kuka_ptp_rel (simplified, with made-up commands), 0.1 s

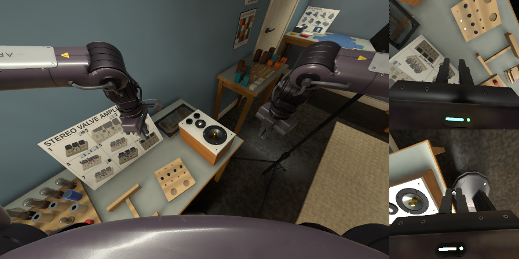R joints 132 56 -127 117 -80 19 21, 427 -271 1091, 0 0 -100, -83 -56 0, 8. L joints 130 44 -124 117 -73 22 68, 430 196 1092, 0 0 -100, -100 0 0, 18. Torso joints 803. Base. Head 0 52. Camera 131 -1 1507, 61 0 -79, 0 -100 0

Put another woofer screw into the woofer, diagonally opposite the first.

R: PTP_REL {A1 0.12, A2 0.13, A3 0.05, A4 0.27, A5 -0.08, A6 -0.03, A7 0.14}
R: GRIP(0.0)
L: PTP_REL {A1 0.12, A2 0.18, A3 0.03, A4 0.27, A5 -0.05, A6 -0.04, A7 0.10}
SET_base({forward -2.9, left 1.2, turn_left 0.13})
